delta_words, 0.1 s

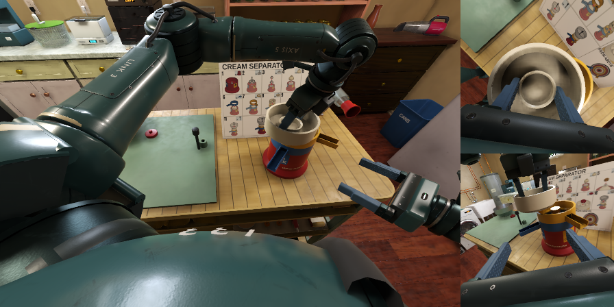R 290 331 230, -64 17 75, 76 0 65, 99. L 167 296 383, -19 96 22, 76 0 65, 62. Base. Head 31 48. Camera 527, 0 74 67, 100 0 0

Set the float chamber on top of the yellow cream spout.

R right 0 tipaway 0 L down 3 tipaway 0 close 10 B500500500 E500500
